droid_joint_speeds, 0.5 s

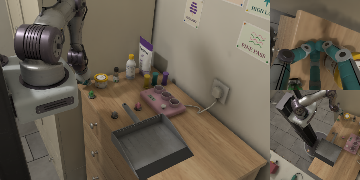R joints -52 79 106 -33 60, 318 331 28, 29 37 -88, 95 -18 24, 1, tips 0 -6 124, 6 4 124, -6 4 124. Torso joints 932. Camera -87 -710 787, 45 68 -58, 85 -52 6

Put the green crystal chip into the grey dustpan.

[0.01, -0.17, 0.19, 0.00, 0.01, 0.92, 0.000, -0.026, 0.003, 0.020, 0.013, 0.001, -0.020, 0.013, 0.001, 0.000]
